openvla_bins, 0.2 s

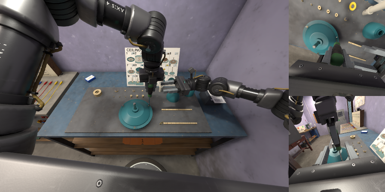R 107 -48 524, -99 11 -1, -9 -76 64, 50. L 32 -37 521, 0 64 76, 99 -9 8, 29. Base. Head 6 50. Camera 588, 0 -64 -77

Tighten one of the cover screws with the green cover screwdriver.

128 128 128 128 128 128 117 126 128 128 128 185 196 0 128 128 128 128 128
